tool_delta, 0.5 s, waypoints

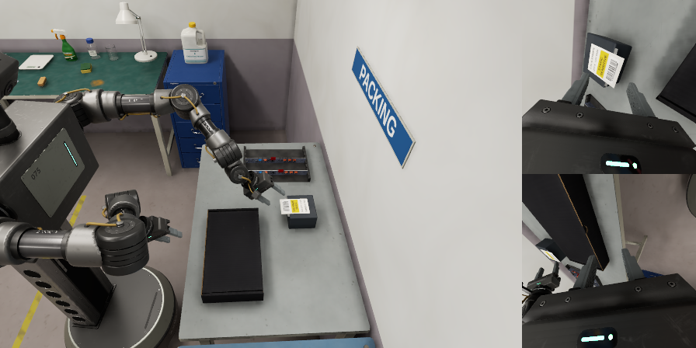R -292 960 626, 49 82 29, -85 52 -5, 45. L 72 949 806, 69 72 4, -72 69 -7, 68. Base. Camera 1086, 1 71 70, 100 -2 0

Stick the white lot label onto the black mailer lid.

R500500500 L498497556503501503500 B500500500
